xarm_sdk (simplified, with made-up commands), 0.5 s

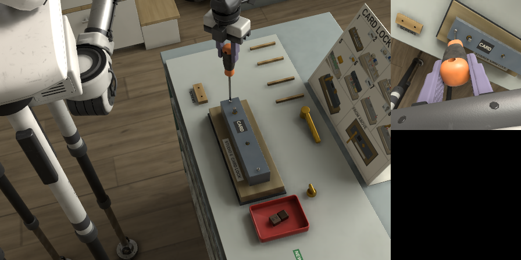R 609 42 1128, -1 -1 -100, 65 -76 -1, 31. Base. Camera 374 -911 2013, 8 64 -77, 97 -24 -10
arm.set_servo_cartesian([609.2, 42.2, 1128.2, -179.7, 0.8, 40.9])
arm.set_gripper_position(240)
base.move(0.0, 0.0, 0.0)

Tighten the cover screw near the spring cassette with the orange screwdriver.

arm.set_servo_cartesian([608.5, 42.6, 1128.9, -179.8, 0.6, 108.6])
arm.set_gripper_position(175)
base.move(-0.1, -0.1, 0.0)
